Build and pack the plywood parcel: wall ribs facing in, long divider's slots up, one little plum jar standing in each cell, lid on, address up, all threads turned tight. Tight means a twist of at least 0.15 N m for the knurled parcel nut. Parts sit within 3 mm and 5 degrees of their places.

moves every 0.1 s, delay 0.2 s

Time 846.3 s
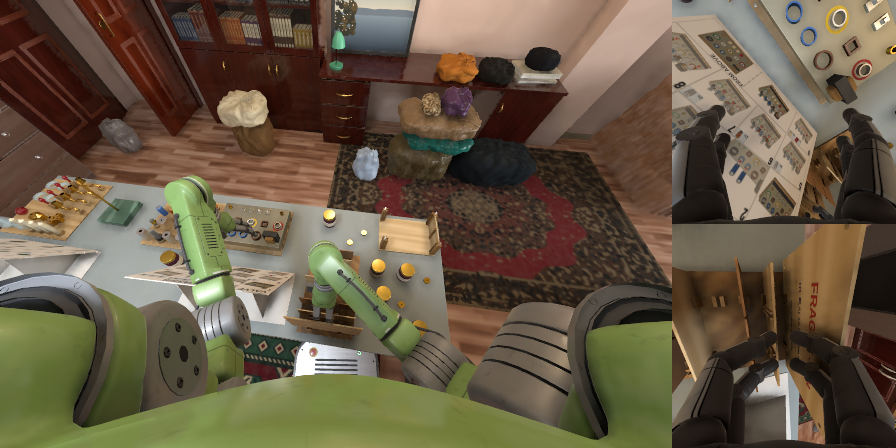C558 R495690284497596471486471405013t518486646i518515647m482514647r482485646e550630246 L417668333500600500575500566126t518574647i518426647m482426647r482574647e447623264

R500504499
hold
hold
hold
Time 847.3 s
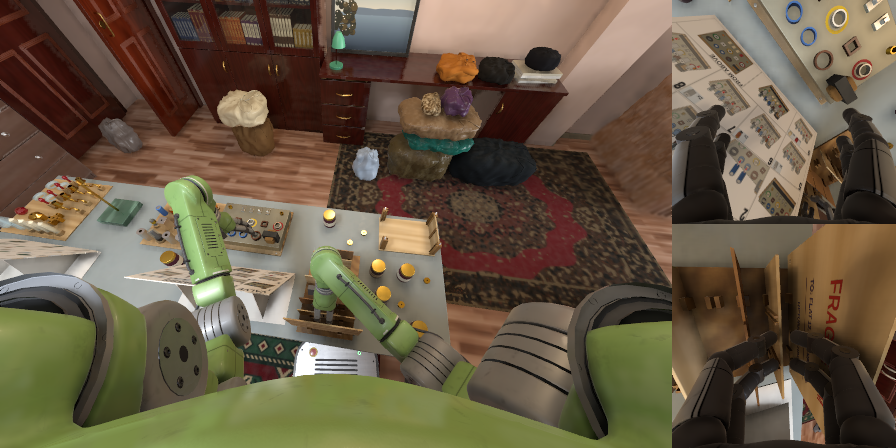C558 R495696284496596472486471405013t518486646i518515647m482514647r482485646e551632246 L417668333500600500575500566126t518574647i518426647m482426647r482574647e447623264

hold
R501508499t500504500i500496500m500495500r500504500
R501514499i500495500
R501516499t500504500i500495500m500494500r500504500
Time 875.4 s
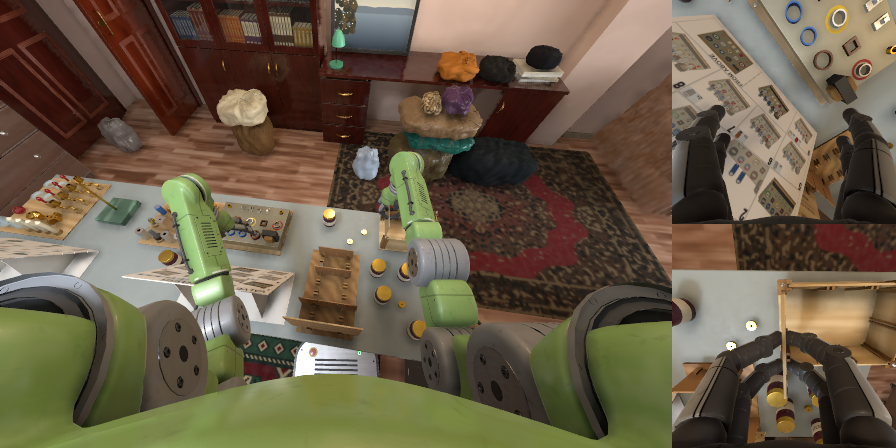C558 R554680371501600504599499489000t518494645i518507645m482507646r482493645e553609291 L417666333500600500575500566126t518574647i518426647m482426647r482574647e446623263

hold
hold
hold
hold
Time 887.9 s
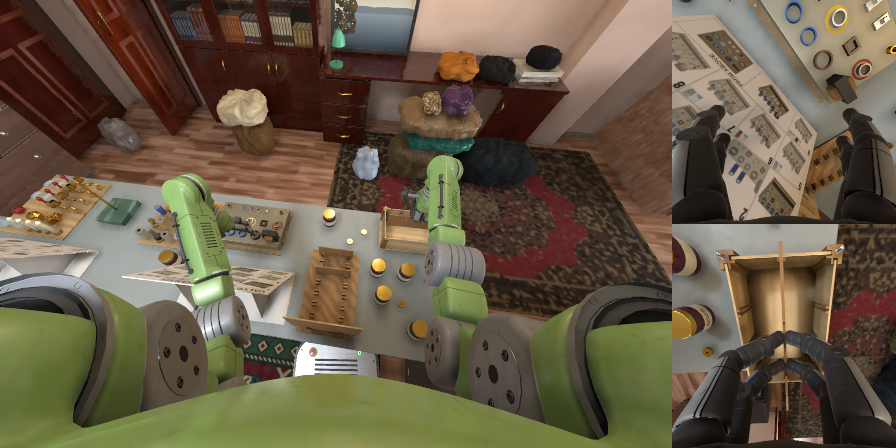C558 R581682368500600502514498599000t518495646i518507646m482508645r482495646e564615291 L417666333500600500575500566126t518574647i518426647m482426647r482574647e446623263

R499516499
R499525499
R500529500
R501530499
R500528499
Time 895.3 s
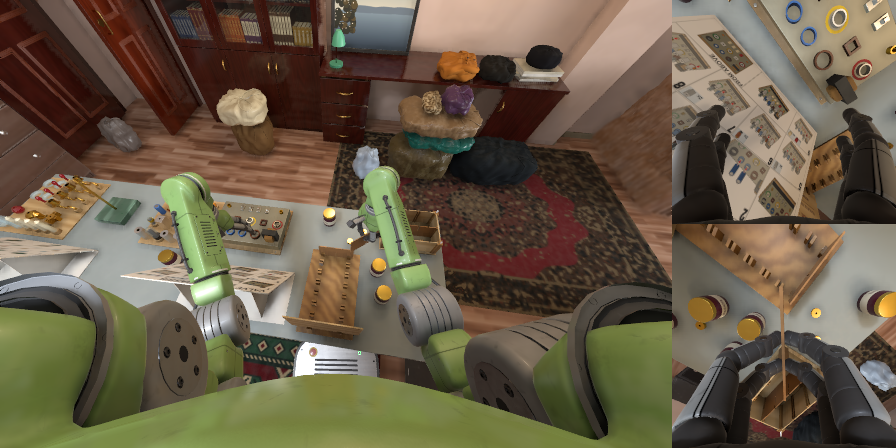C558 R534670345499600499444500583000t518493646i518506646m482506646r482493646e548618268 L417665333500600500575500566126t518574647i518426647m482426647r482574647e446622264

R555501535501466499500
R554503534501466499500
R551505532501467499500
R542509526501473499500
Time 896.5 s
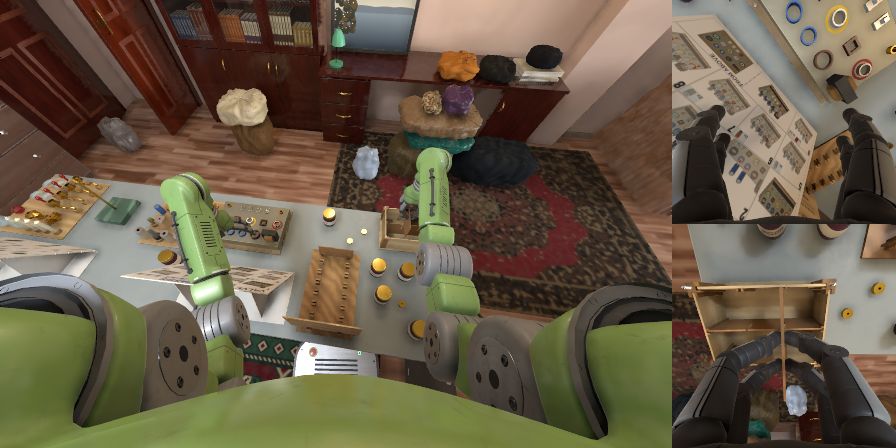C558 R573678370500600500401500512000t518493646i518506646m482506646r482493646e561619293 L417665333500600500575500566126t518574647i518426647m482426647r482574647e446622263

hold
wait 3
R499500499
hold
hold
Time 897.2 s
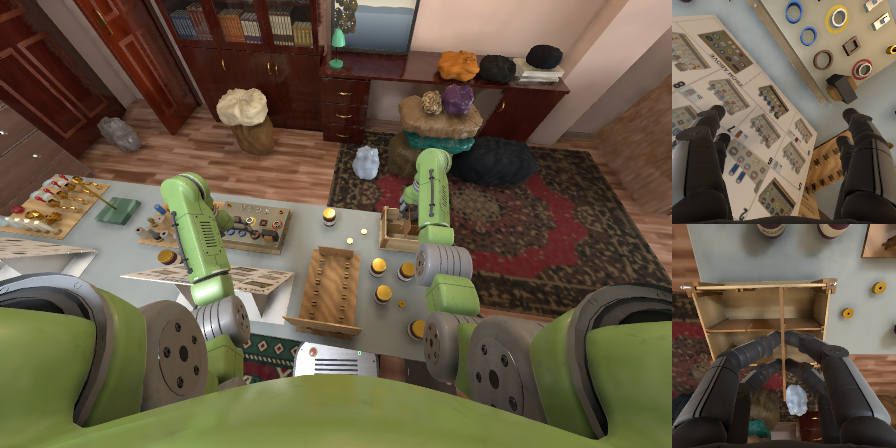C558 R572678370500600500401500512000t518493646i518506646m482506646r482493646e561620293 L417665333500600500575500566126t518574647i518426647m482426647r482574647e446622263

hold
R500502500498500500500
R499502501496500501500
R499504501496500501500
R500505501
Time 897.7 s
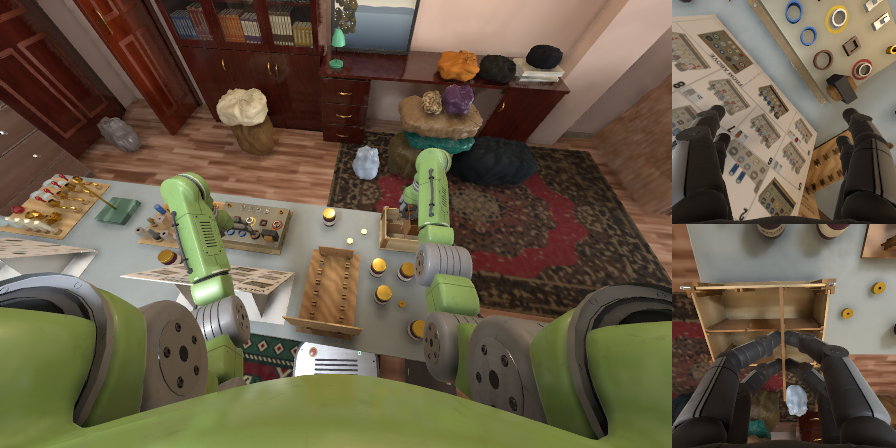C558 R572678370500600499401500512000t518493646i518506646m482506646r482493646e561619294 L417665333500600500575500566126t518574647i518426647m482426647r482574647e446622263

R500505501
R500504501
R500504500501500500500m500471482
R500506498503500500500
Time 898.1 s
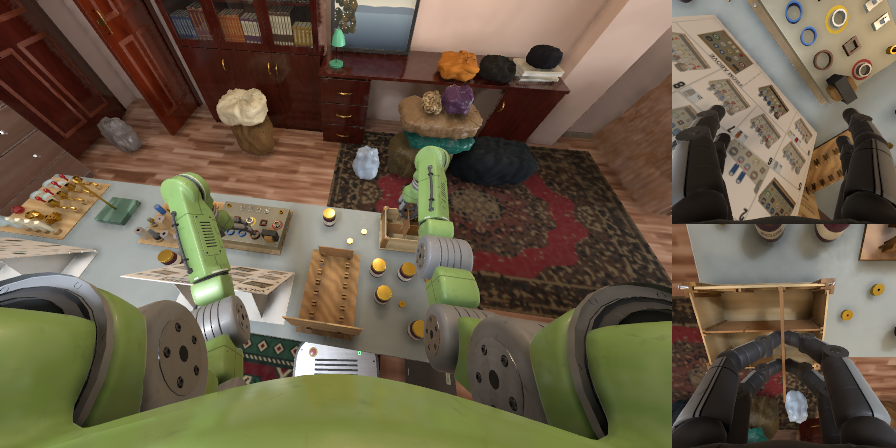C558 R572679371499600496401499512000t518493646i518506646m482505645r482493645e561617297 L417665333500600500575500566126t518574647i518426647m482426647r482574647e446622263

R500509496503500500500
R501510496502500500500
R501508497
hold
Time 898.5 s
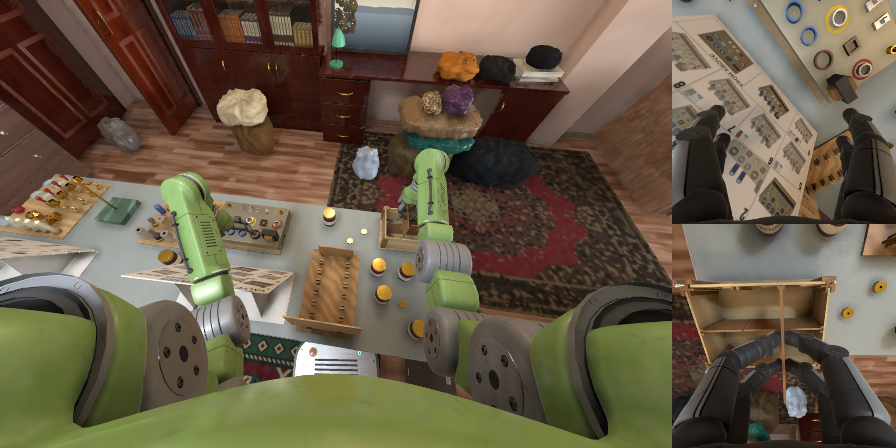C558 R572680371499600500401499512000t518493646i518506646m482506645r482493645e561620294 L417665333500600500575500566126t518574647i518426647m482426647r482574647e446622264

R500508498
hold
R500507498
R501504498
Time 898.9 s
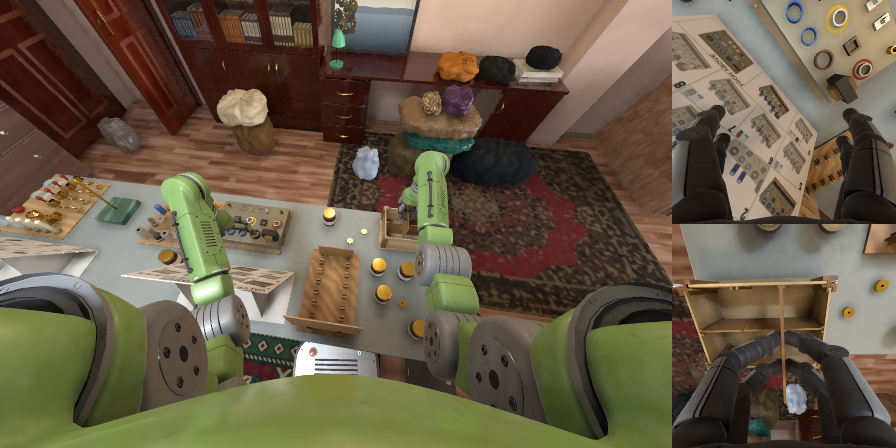C558 R572681371499600502401499512000t518493646i518506646m482506645r482493645e561620294 L417665333500600500575500566126t518574647i518426647m482426647r482574647e446622264

R501500497
R501498498
R500497498
R500498497502499499500
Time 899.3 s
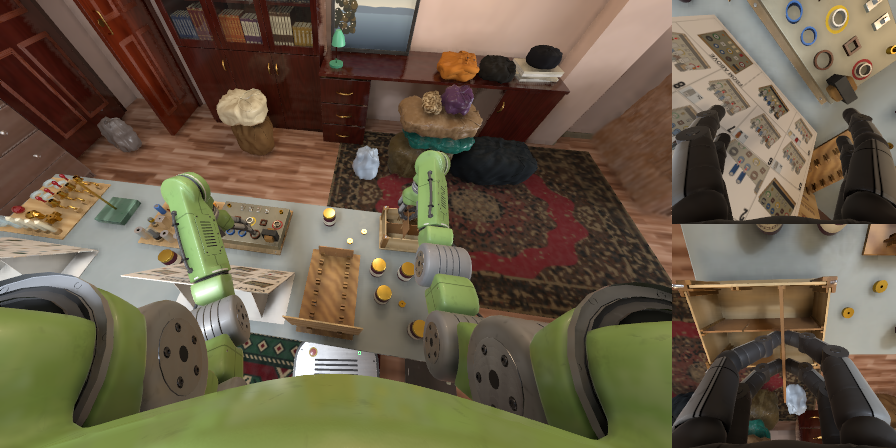C558 R572680370499600501401499512000t518493646i518506646m482506645r482493645e561620293 L417665333500600500575500566126t518574647i518426647m482426647r482574647e446622264

R501499497504498499500
R501501497
R500503499
R500504500500501500500
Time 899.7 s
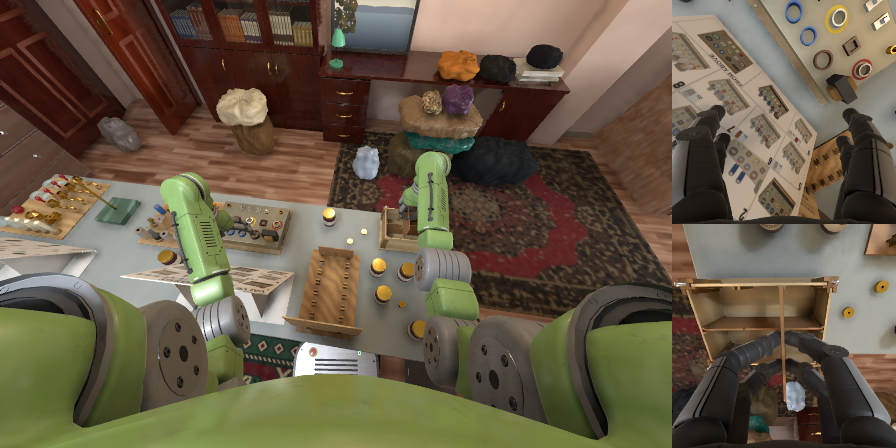C558 R572679370500600504401499510000t518493646i518506646m482506646r482493645e560621291 L417665333500600500575500566126t518574647i518426647m482426647r482574647e446622263

R499503500500502500500
R499502500501502500500
R498501499501503500500r500529482
R498501499500503500500
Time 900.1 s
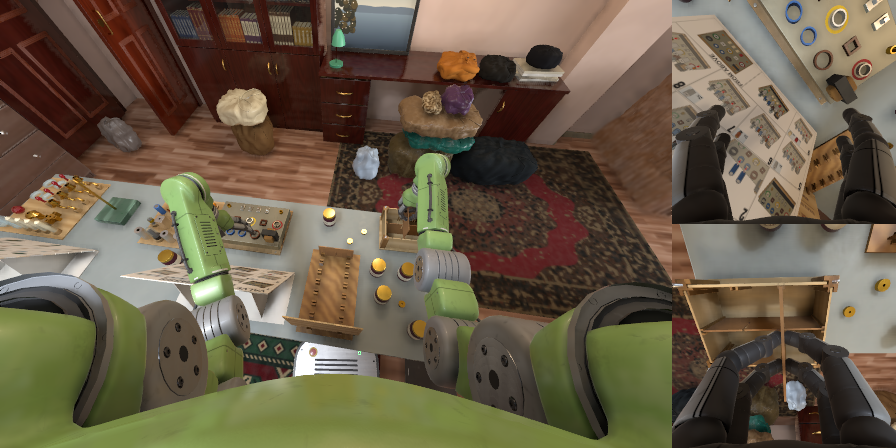C558 R572680370500600504401499512000t518493646i518506646m482506646r482493645e560622291 L417665333500600500575500566126t518574647i518426647m482426647r482574647e446622263

R498502498
R501502496
R502502494500499500500
R502503495
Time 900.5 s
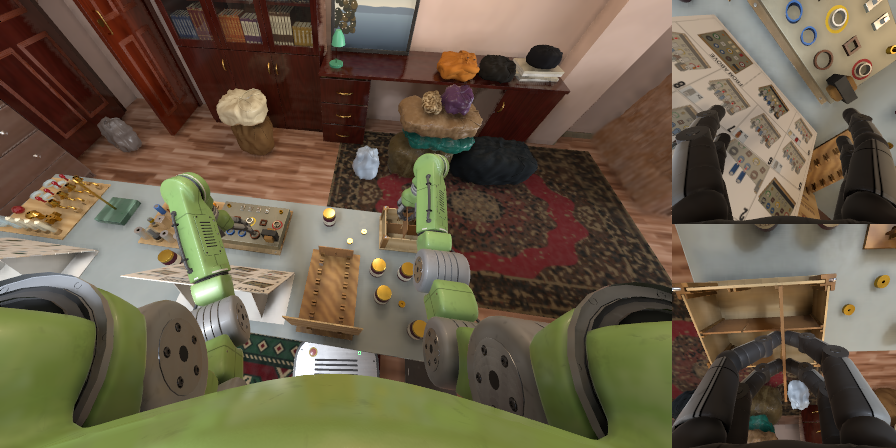C558 R571680370500600504401500515000t518493646i518505646m482506646r482493645e560622291 L417665333500600500575500566126t518574647i518426647m482426647r482574647e446622263

R501503498499499500500
R500503499499499501500
R500502499499498501500
R499502499499497500500
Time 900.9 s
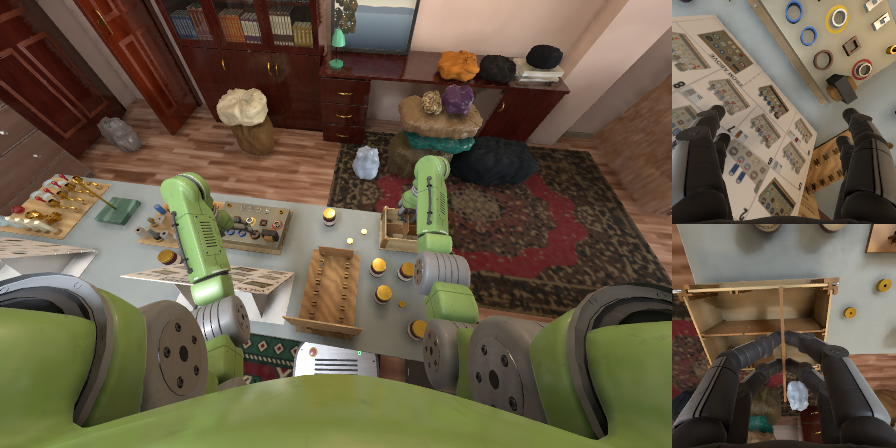C558 R572681369500600504401500513000t518493646i518506646m482506646r482493645e560623290 L417665333500600500575500566126t518574647i518426647m482426647r482574647e446622263

R499501499499497500500
R498501499499497500500
hold
R500502499499501500500
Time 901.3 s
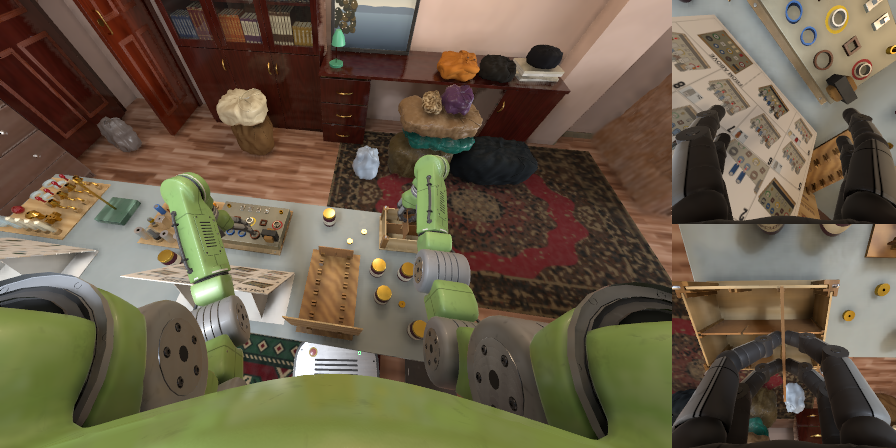C558 R571682369499600503400499509000t518493646i518506646m482506646r482493645e560622291 L417665333500600500575500566126t518574647i518426647m482426647r482574647e446622263

R502503500499503500500
R502504501
R501503502498501500500
hold
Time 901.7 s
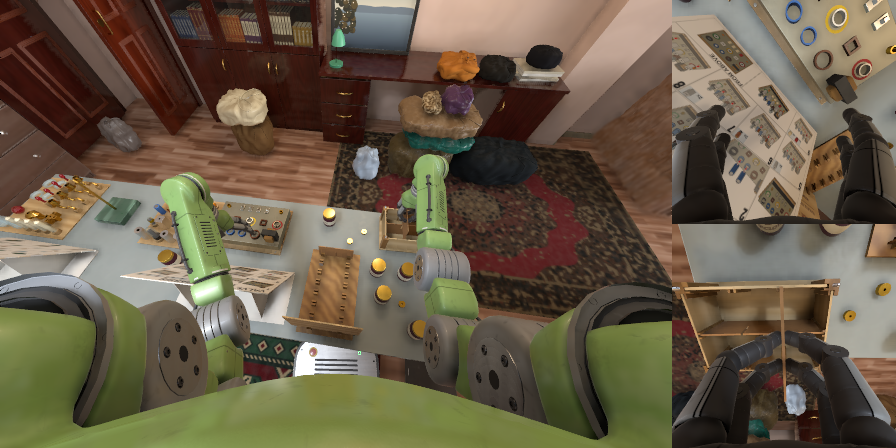C558 R572682369500600501401499511000t518493646i518506646m482506646r482493645e560622291 L417665333500600500575500566126t518574647i518426647m482426647r482574647e446622263

hold
hold
hold
R500507499
R501513500
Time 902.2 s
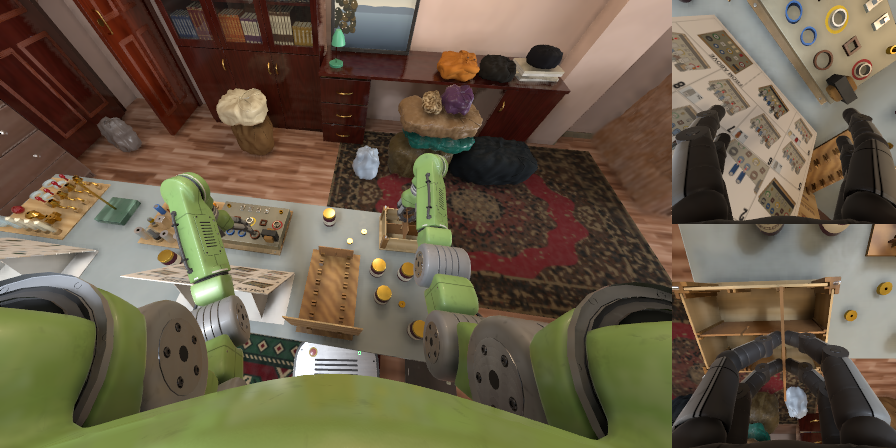C558 R572683370500600500401500512000t518493646i518506646m482506646r482493645e560621293 L417665333500600500575500566126t518574647i518426647m482426647r482574647e446622263

R501517500
R500517500
R498513499
R497507499
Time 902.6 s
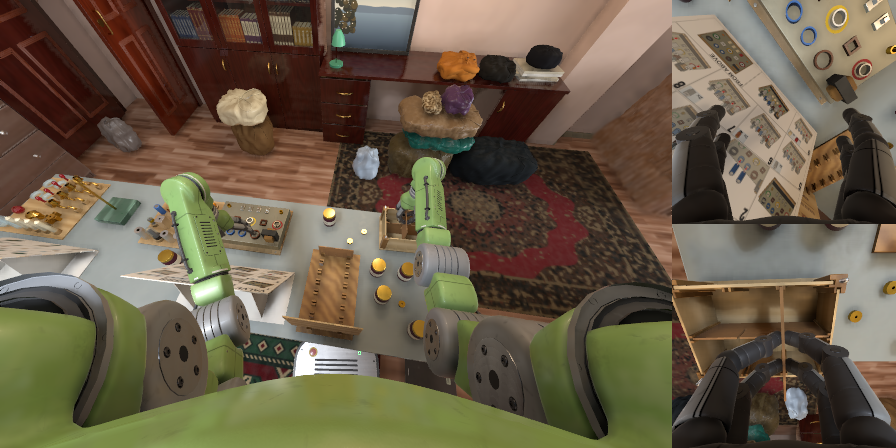C558 R572689370499600500401500512000t518493646i518506646m482506646r482493645e561622294 L417665333500600500575500566126t518574647i518426647m482426647r482574647e446622263

R499503501
R502502501
R504502499
R504502497
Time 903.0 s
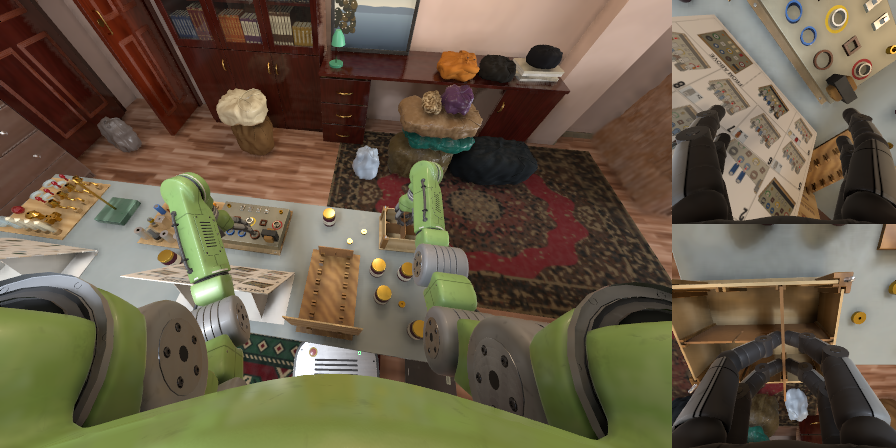C558 R572690371500600500401500512000t518493646i518506646m482506646r482493645e560622294 L417665333500600500575500566126t518574647i518426647m482426647r482574647e446622263

R501502496
R498503496
R496502498
R496501501
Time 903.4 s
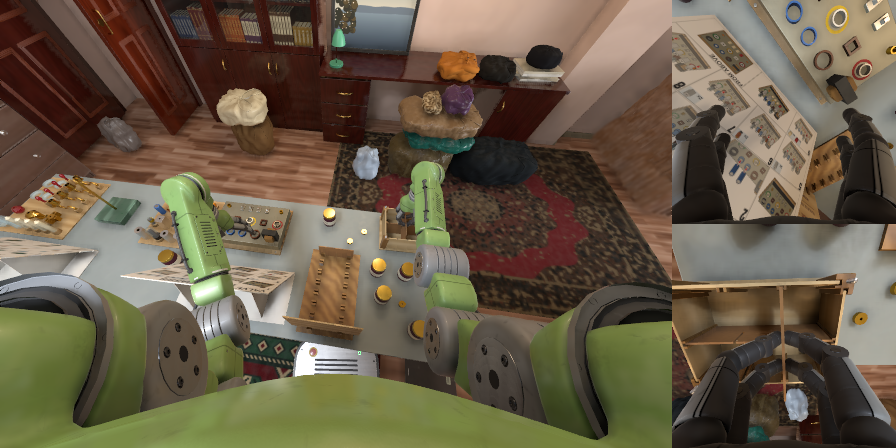C558 R572691369500600500401500512000t518493646i518506646m482506646r482493645e561623293 L417665333500600500575500566126t518574647i518426647m482426647r482574647e446622263

R499501502
R502501503
R503502501
R501503498
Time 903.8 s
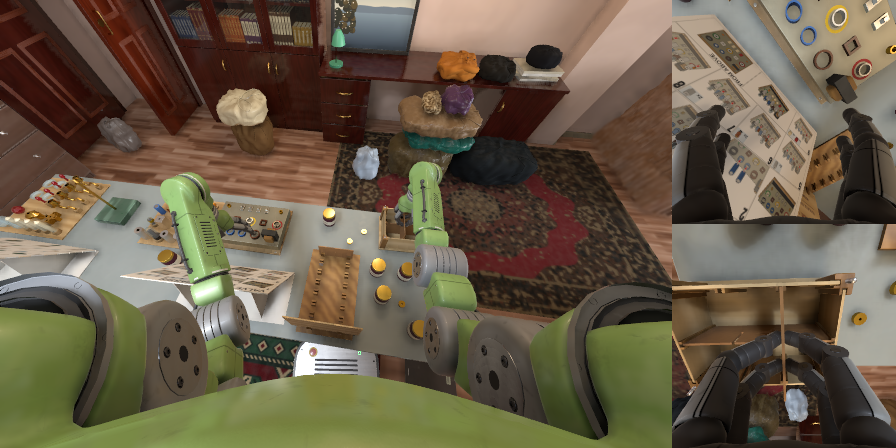C558 R571691370500600500401500512000t518493646i518506646m482506646r482493645e560623294 L417665333500600500575500566126t518574647i518426647m482426647r482574647e446622263

R500504496
hold
Rt500521487i500469479r500529483
R501500499
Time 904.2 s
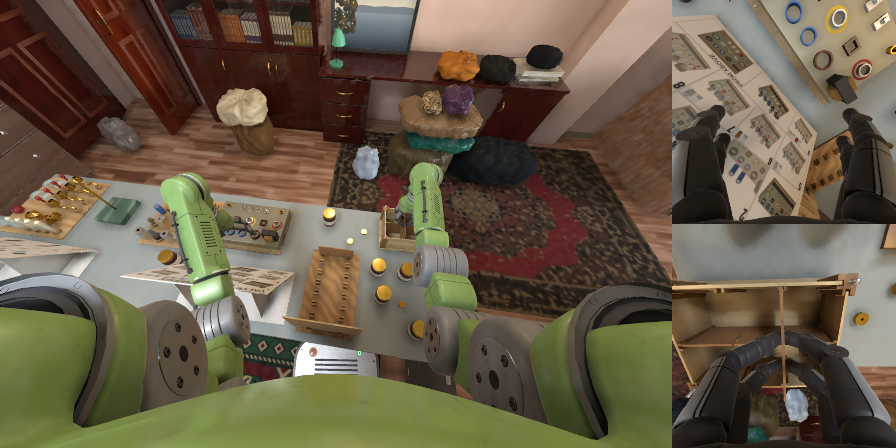C558 R572692370500600500401500512000t518493646i518506646m482506646r482493645e560623294 L417665333500600500575500566126t518574647i518426647m482426647r482574647e446622263

hold
hold
R500511499
R500520499
R500520499
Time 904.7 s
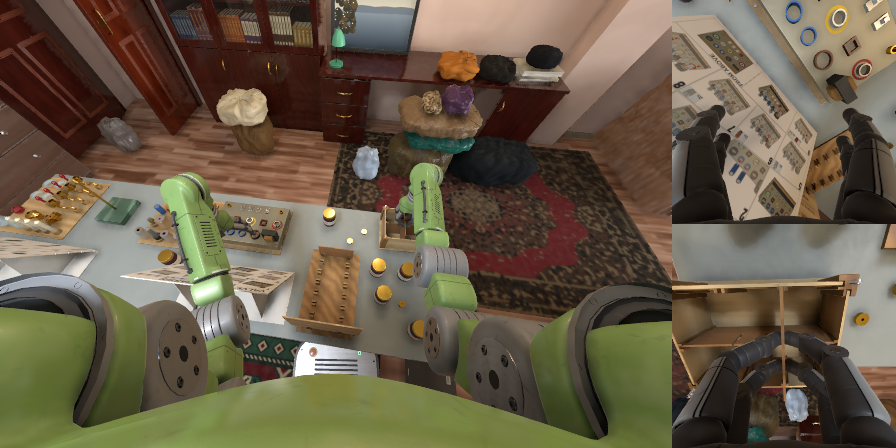C558 R572692370500600500401500512000t518493645i518506646m482506646r482493646e561623294 L417665333500600500575500566126t518574647i518426647m482426647r482574647e446622263

R500514499
R500510499
R500507499
R500504499
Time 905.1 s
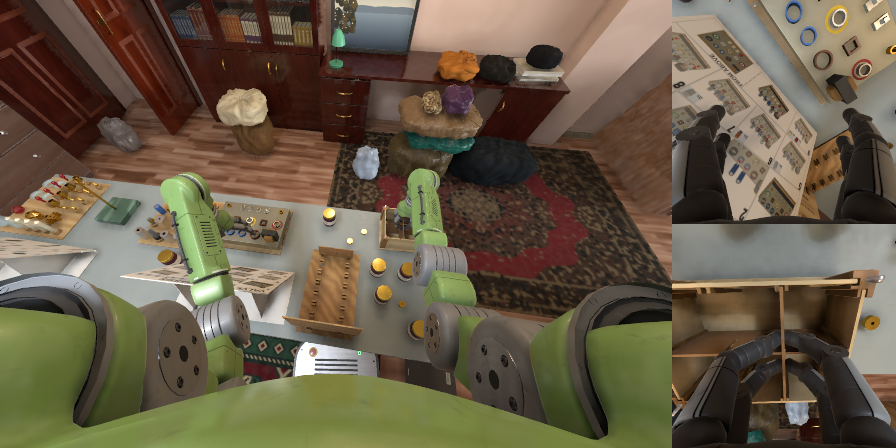C558 R572699370499600500401499512000t518493645i518506646m482506646r482493646e561624295 L417665333500600500575500566126t518574647i518426647m482426647r482574647e446622263

hold
hold
Rt500516492i500476486m500477487r500523488
Rt500506497i500491496m500492496r500508496
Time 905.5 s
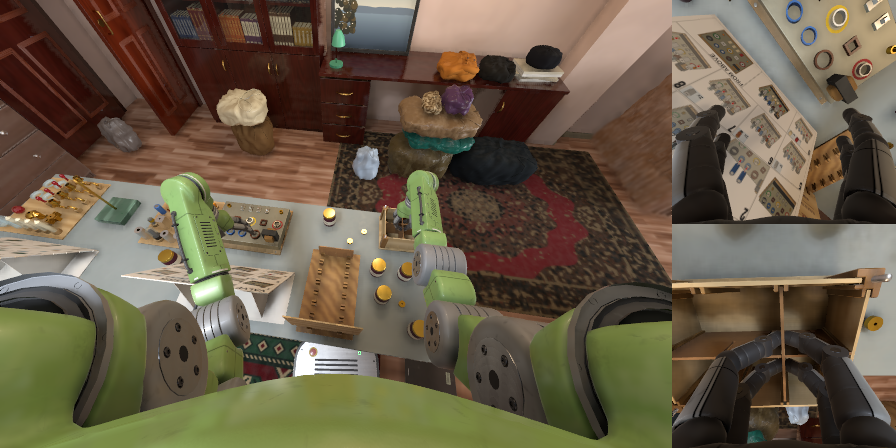C558 R572700371500600500401500512000t518493645i518505646m482506646r482493646e561624295 L417665333500600500575500566126t518574647i518426647m482426647r482574647e446622264

Rt500499500i500501500m500501500r500499500
Rt500499500i500501500m500501500r500499500
Rt500498500i500501500m500501500r500499500
Rt500498500i500501500m500502500r500498500
Rt500494500i500507500m500507500r500494500
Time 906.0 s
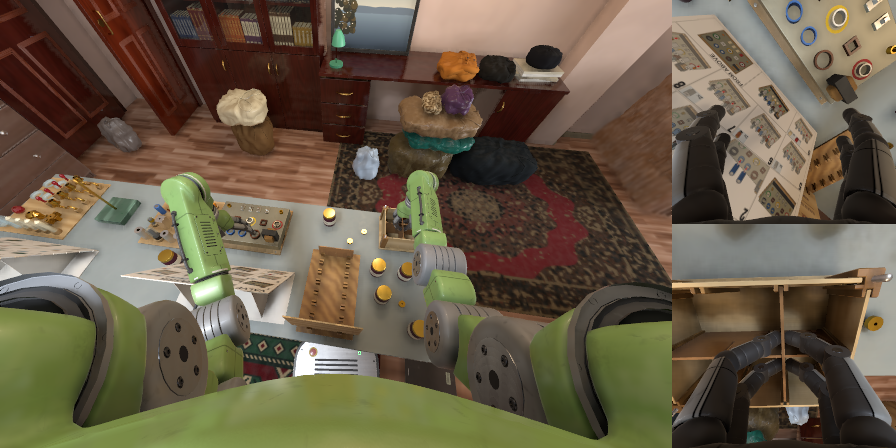C558 R572701370500600500401500512001t518491646i518508646m482508646r482491646e561624295 L417665333500600500575500566126t518574647i518426647m482426647r482574647e446622264

Rt500491500i500512500m500511500r500490500
Rt500493500i500510500m500509500r500492500
Rt500496501r500495501
R500499499
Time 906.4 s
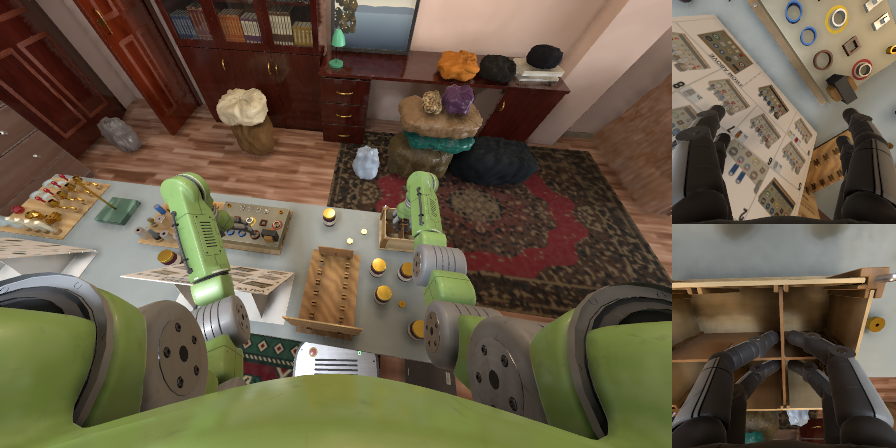C558 R572701370500600500401500512017t518483646i518516646m482515646r482484646e561624295 L417665333500600500575500566126t518574647i518426647m482426647r482574647e446622263

R500491499
R499482499500499500500
R493471497500496500500
R484465493500490500500
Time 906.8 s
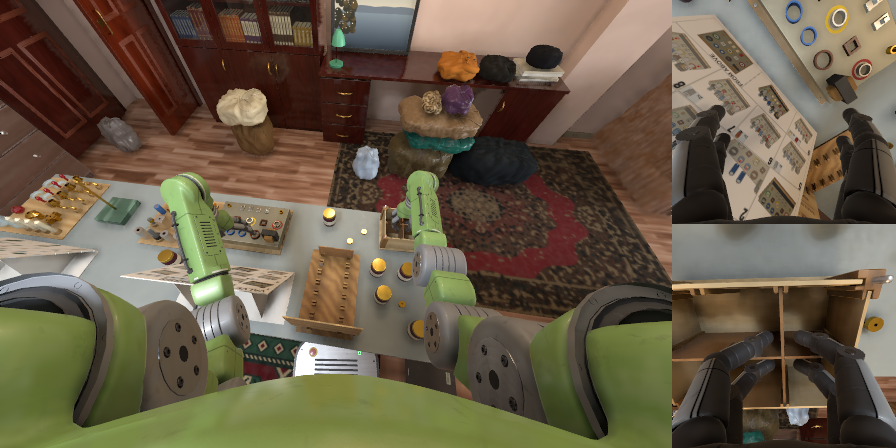C558 R572698370500600500401500512023t518481647i518519646m482519646r482481647e560624294 L417665333500600500575500566126t518574647i518426647m482426647r482574647e446622263

R468471486500479500500
R453481480500469500500
R442491475499463500500
R437497474499459500500
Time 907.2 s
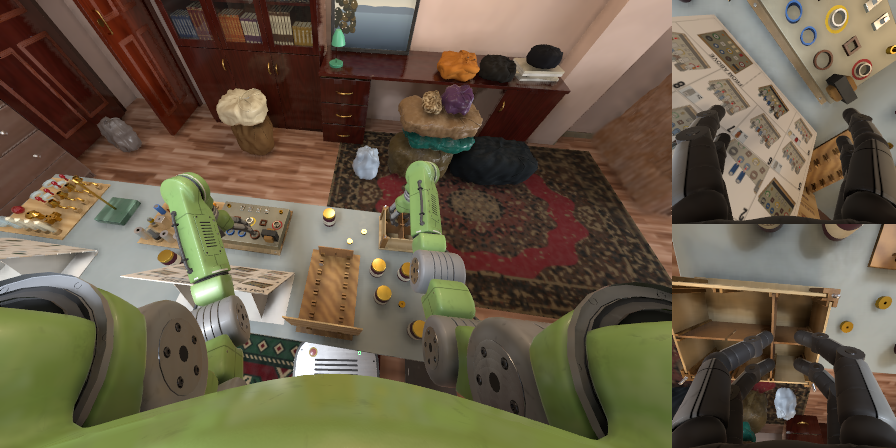C558 R565687367500600501400500497023t518481647i518519646m482519646r482481647e557624290 L417665333500600500575500566126t518574647i518426647m482426647r482574647e446622263

R435502473499458500500
R435504474499458501500
R435504474499458501500
R437505473499458501500
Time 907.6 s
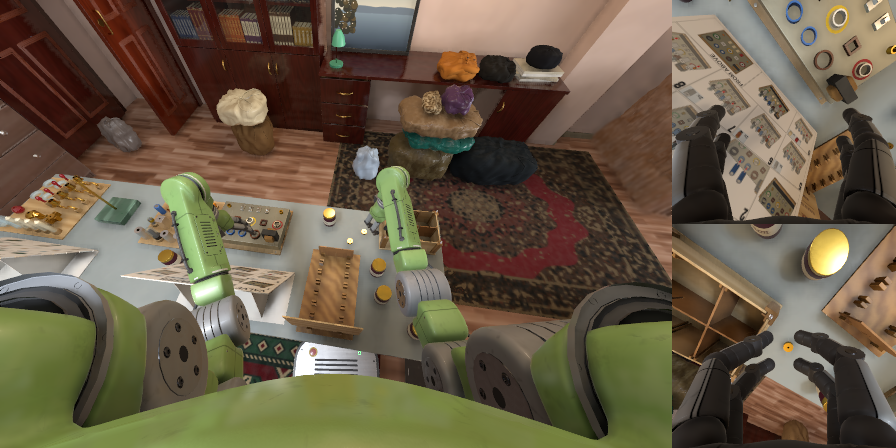C558 R537684356501600501421501439023t518481647i518519646m482519646r482481647e547628279 L417665333500600500575500566126t518574647i518426647m482426647r482574647e446622264

R440508474500460500500
R447511477500465501500
R462515484500475501500
R478519490499486501500
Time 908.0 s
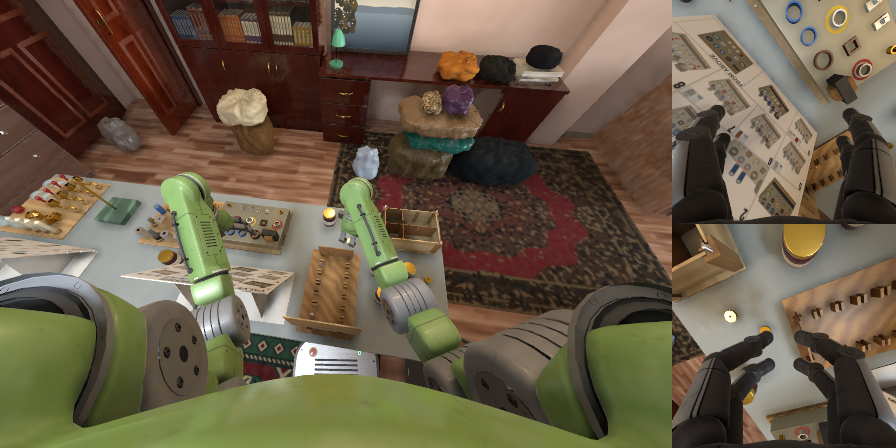C558 R515686347501600500461501408023t518481647i518519646m482519646r482481647e541630275 L417665333500600500575500566126t518574647i518426647m482426647r482574647e446622264

R491517496499494501500
R498511498500498501500
R501505500
hold
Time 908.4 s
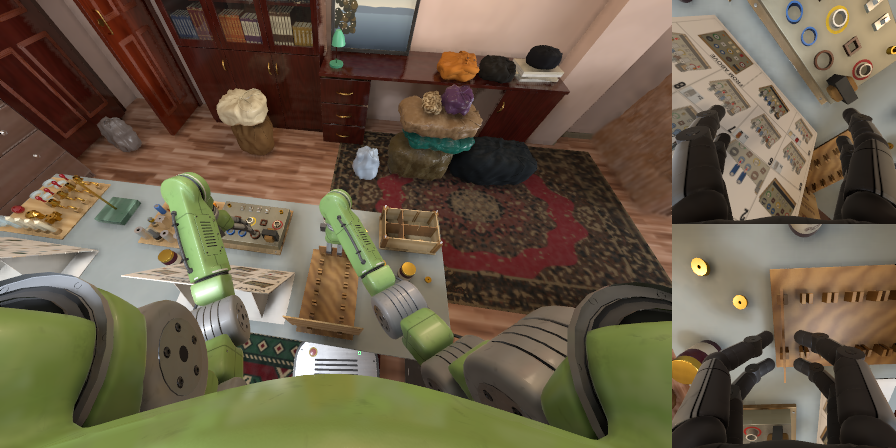C558 R503693343500600499486500401023t518481647i518519646m482519646r482481647e538632274 L417665333500600500575500566126t518574647i518426647m482426647r482574647e447622264

hold
hold
R501501499
hold
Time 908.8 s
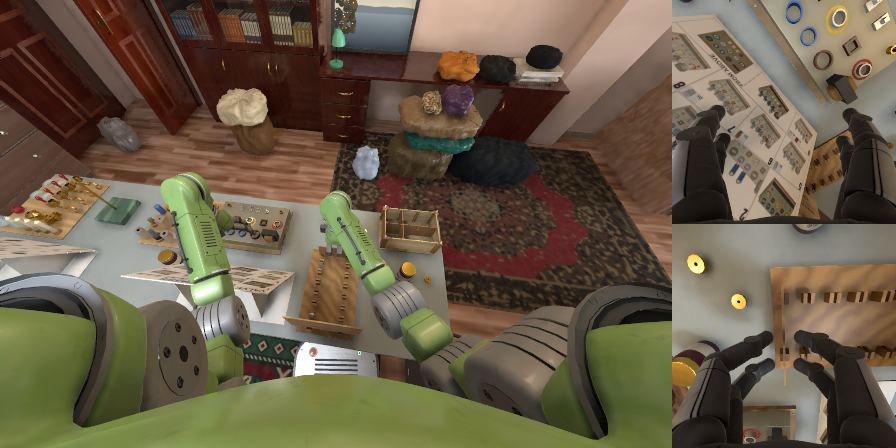C558 R503694343500600500486500401023t518481647i518519646m482519646r482481647e538632274 L417665333500600500575500566126t518574647i518426647m482426647r482574647e446622264

hold
hold
hold
R502500499
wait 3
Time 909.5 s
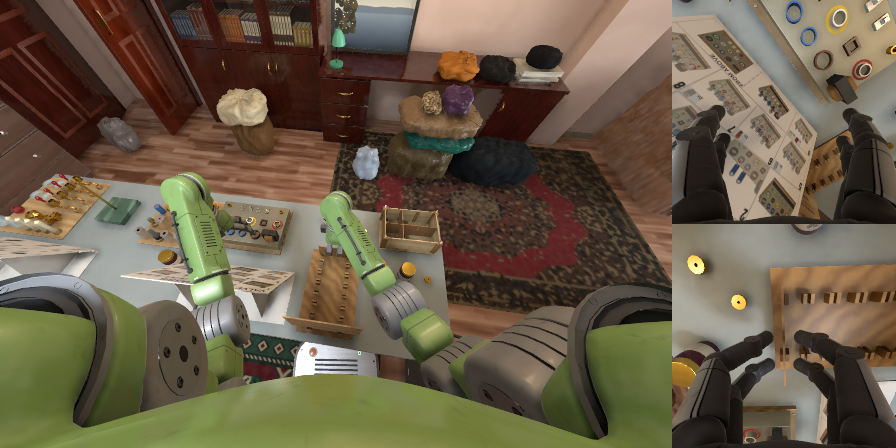C558 R504693343500600500486500401023t518481647i518519646m482519646r482481647e538632273 L417665333500600500575500566126t518574647i518426647m482426647r482574647e446622264

R500508499t500505500i500496501m500496501r500506500
R500515499
R500517499t500505500i500495500m500496500r500506500
R501513500t500505500i500494500m500494500r500506500
R501507500t500505500i500494500m500494500r500506500
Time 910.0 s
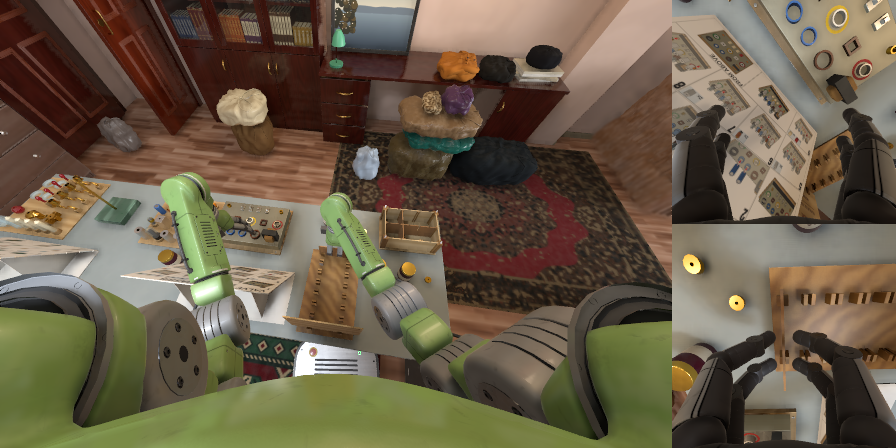C558 R504697343500600500486500401015t518485647i518516647m482516647r482485647e538633274 L417665333500600500575500566126t518574647i518426647m482426647r482574647e446622264

R501503499t500505500i500494500m500495500r500506500
Rt500505500i500494500m500494500r500506500
Rt500505500i500494500m500494500r500505500
Rt500501499i500498499m500498499r500503499
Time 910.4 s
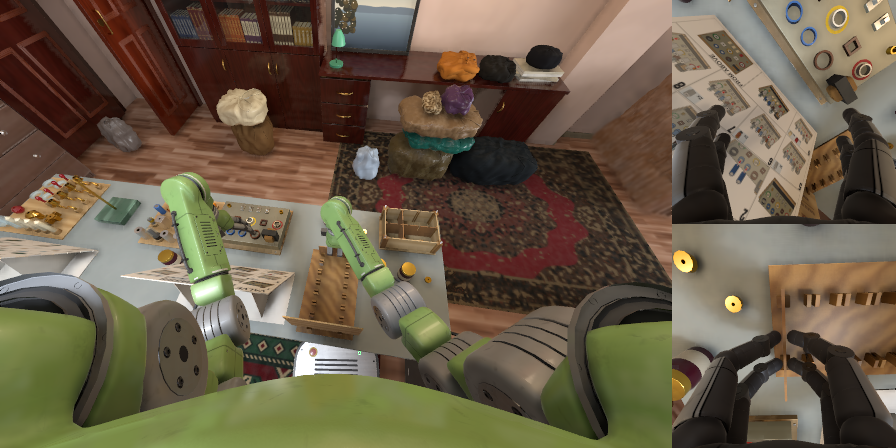C558 R504700343500600500486500401003t518491647i518510647m482510647r482492647e538633274 L417665333500600500575500566126t518574647i518426647m482426647r482574647e446622263

R501500499t500509495i500486493m500486493r500515492
R501493499t500518490i500474485m500475485r500526484
R500483500t500523486i500467478m500468478r500533477
R500468499t500522487i500468479m500468479r500532478
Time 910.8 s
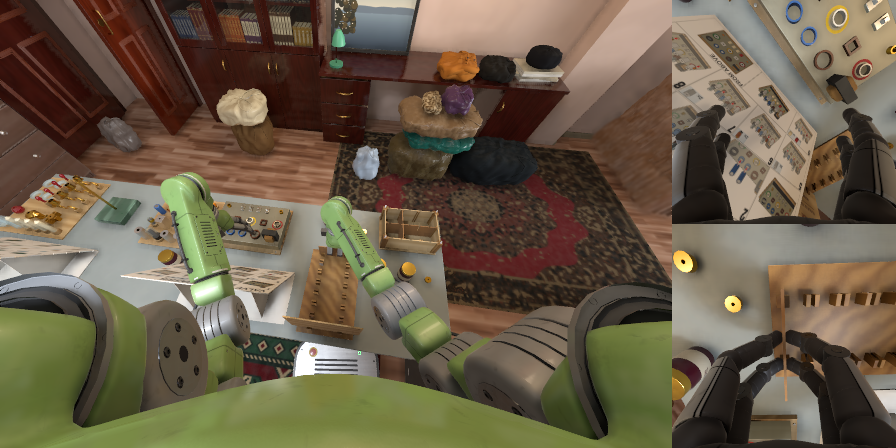C558 R504699343500600500486500401000t518493646i518508647m482508647r482494647e538633274 L417665333500600500575500566126t518574647i518426647m482426647r482574647e446622264

R502456499m500469480r500531479
R507450501500503500500t500521488
R514452504499507500500
R529465508499515499500
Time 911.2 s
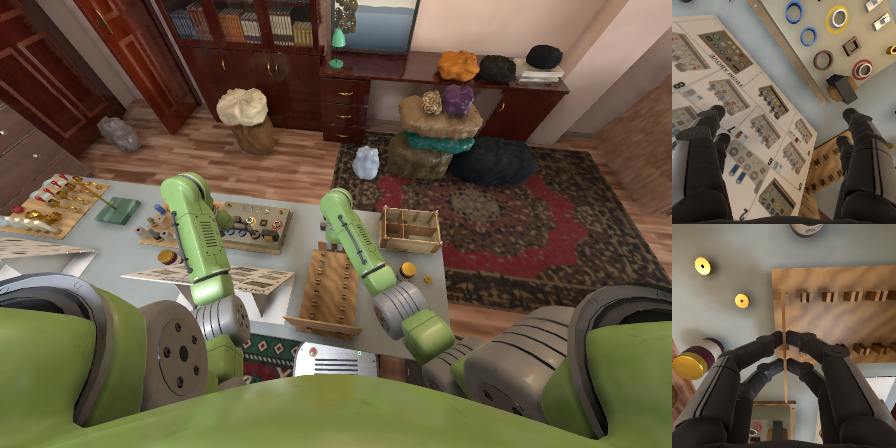C558 R504685343500600501485501401000t518495646i518507646m482507646r482495646e538629273 L417665333500600500575500566126t518574647i518426647m482426647r482574647e446622264

R544478512499523499500
R556490515499529500500
R562495517500532500500
R564498518500532500500
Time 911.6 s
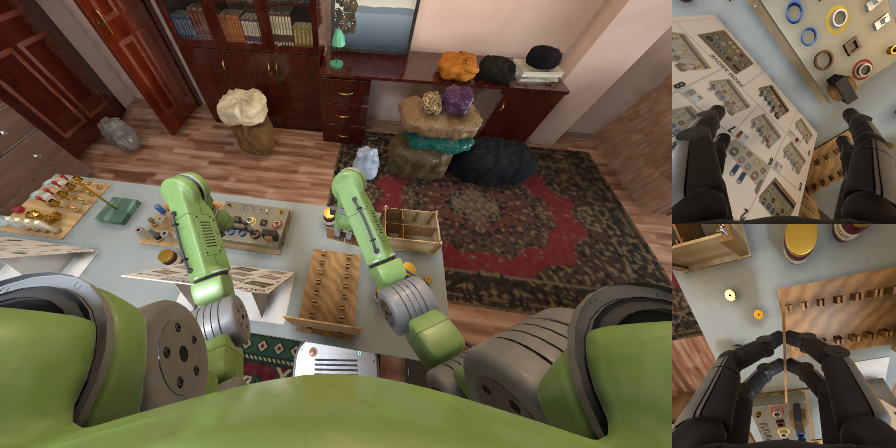C558 R517671347500600500462500408000t518494646i518507646m482507646r482495646e543624275 L417665333500600500575500566126t518574647i518426647m482426647r482574647e447622264

R564498518500533499500
R563499517500533499500
R563500517500533499500
R563501518500532499500
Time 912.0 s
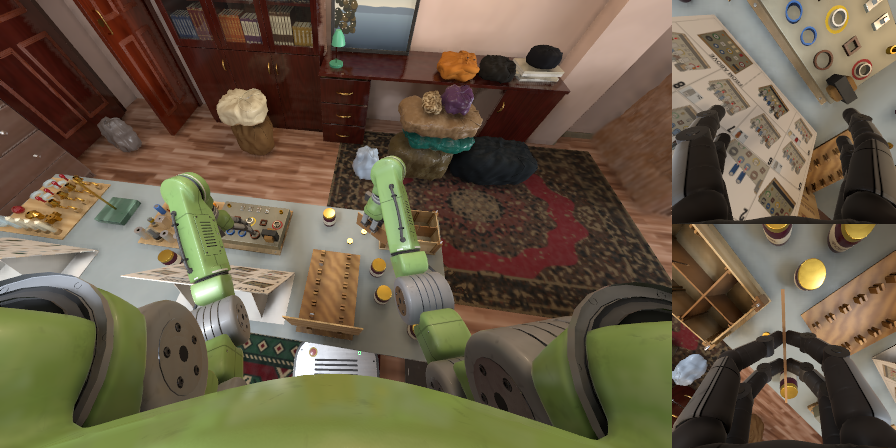C558 R543670355500600500424499435000t518494646i518507646m482507646r482495646e551621280 L417665333500600500575500566126t518574647i518426647m482426647r482574647e446622264

R563503518501532499500
R563504517501532499500
R560505516501531499500
R551508514501526499500
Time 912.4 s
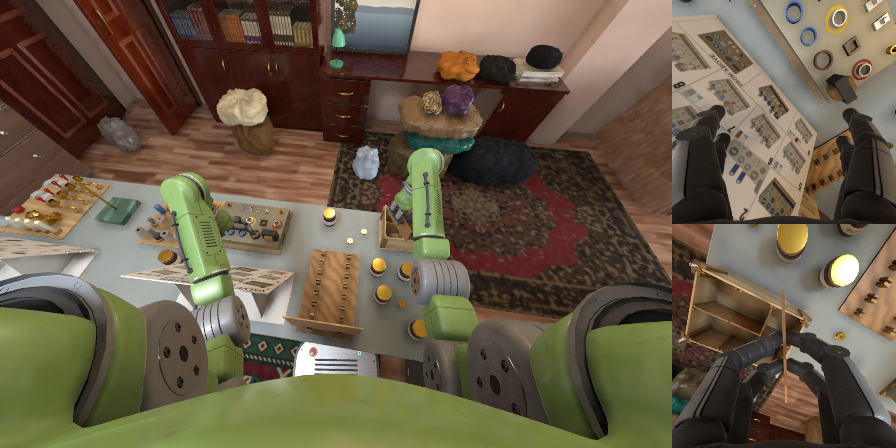C558 R566670361500600499405499470000t518494646i518507646m482507646r482495646e558619285 L417665333500600500575500566126t518574647i518426647m482426647r482574647e446622263

R538511510501520499500
R521514506501512499500
R508514502
R501512500
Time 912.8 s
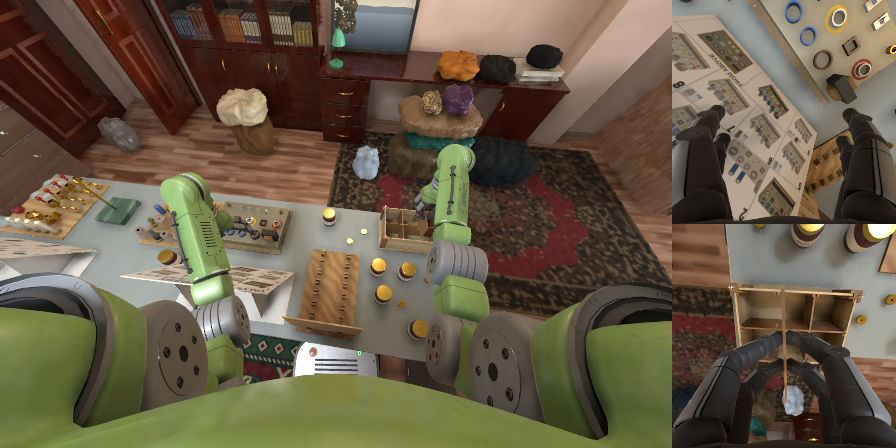C558 R588674367499600499400500510000t518494646i518507646m482507646r482495646e567615293 L417665333500600500575500566126t518574647i518426647m482426647r482574647e446622263

R499507499
R499503499500500500500
hold
hold
